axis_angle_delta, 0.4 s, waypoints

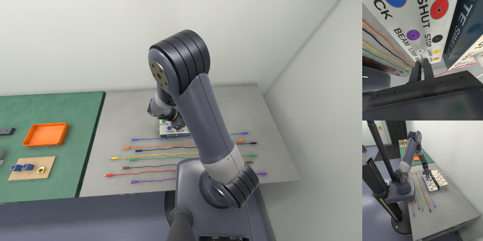R 362 121 91, 9 -66 -75, 99 13 0, 10. Base. Camera 7 156 740, 50 1 -87, 3 -100 0

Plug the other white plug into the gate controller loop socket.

position: 0.0 -0.1 -1.7; gripper: 0.0
